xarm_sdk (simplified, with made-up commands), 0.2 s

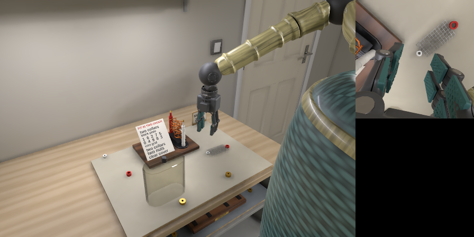R 645 2 136, 0 1 -100, -78 -63 -1, 46. Base. Camera -105 398 648, 82 -29 -49, -34 -94 -2
arm.set_servo_cartesian([645.1, 1.7, 135.7, -179.6, 0.2, -50.8])
arm.set_gripper_position(347)
base.move(0.0, 0.0, 0.0)

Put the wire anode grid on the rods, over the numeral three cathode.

arm.set_servo_cartesian([636.6, -22.0, 94.5, -179.6, 0.2, -68.6])
base.move(-0.1, 0.0, 0.0)
